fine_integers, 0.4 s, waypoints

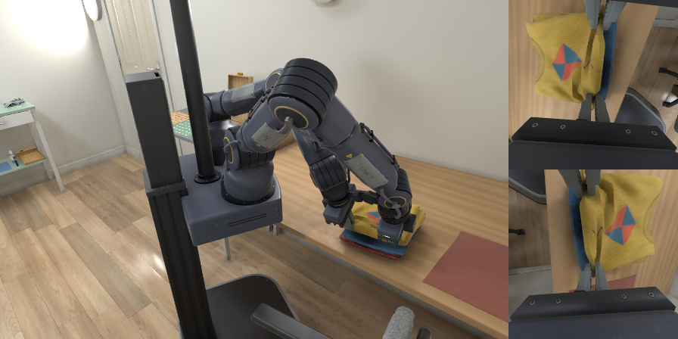R 364 -425 854, 37 25 -89, 74 49 45, 7. L 294 -320 853, 42 18 -89, -74 -49 -45, 6. Base. Camera -177 -976 1423, 27 86 -44, 94 -34 -8
36363,-42524,85358,13506,25255,6038,665,29358,-32014,85334,-24013,13215,-4132,618,0,0,0

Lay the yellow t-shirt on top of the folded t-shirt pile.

36041,-42794,84943,13415,25080,6294,694,28979,-32301,84876,-23834,13077,-4273,625,11,-10,-2
